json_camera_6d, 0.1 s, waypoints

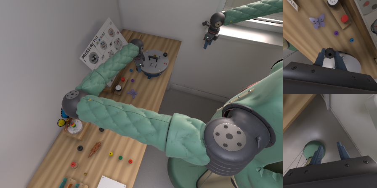R 485 -359 1225, 4 51 86, 71 -62 34, 45. L -20 -177 1162, 4 51 86, -32 -81 49, 30. Base. Camera 1073, -4 -50 -86
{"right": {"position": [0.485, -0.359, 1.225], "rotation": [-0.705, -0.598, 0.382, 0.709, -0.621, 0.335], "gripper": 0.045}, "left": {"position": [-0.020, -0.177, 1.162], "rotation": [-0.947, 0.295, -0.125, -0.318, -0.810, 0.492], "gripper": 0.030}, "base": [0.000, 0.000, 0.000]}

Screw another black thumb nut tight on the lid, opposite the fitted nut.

{"right": {"position": [0.484, -0.359, 1.225], "rotation": [-0.705, -0.598, 0.382, 0.708, -0.621, 0.335], "gripper": 0.045}, "left": {"position": [-0.009, -0.235, 1.200], "rotation": [-0.929, 0.335, -0.156, -0.368, -0.796, 0.481], "gripper": 0.000}, "base": [0.000, 0.000, 0.000]}
